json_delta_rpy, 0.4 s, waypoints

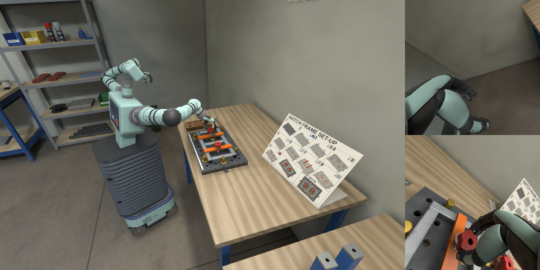R 461 -407 81, 1 0 -100, 77 -64 0, 34, tips 13 15 105, 18 62 105, 3 62 105. L 365 379 237, -1 0 -100, -94 -34 1, 45, tips 12 -10 105, 18 -68 105, 4 -68 105. Base. Camera -190 -1317 762, 45 71 -54, 82 -57 -5

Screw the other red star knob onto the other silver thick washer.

{"right": {"position": {"x": 0.4, "y": 0.2, "z": -5.0}, "grip": 0.25, "thumb": {"thumb_x": 1.6, "thumb_y": 19.8, "thumb_z": -4.1}, "index": {"index_x": -0.2, "index_y": -11.8, "index_z": -2.1}, "middle": {"middle_x": 0.0, "middle_y": -8.0, "middle_z": -2.0}}, "left": {"position": {"x": 0.0, "y": -0.1, "z": 0.0}, "thumb": {"thumb_x": 0.2, "thumb_y": 0.8, "thumb_z": -0.1}, "index": {"index_x": -0.1, "index_y": 0.1, "index_z": 0.7}, "middle": {"middle_x": 0.0, "middle_y": 0.6, "middle_z": 0.0}}, "base": {"forward": -0.1, "left": 0.1, "turn_left": 0.0}}
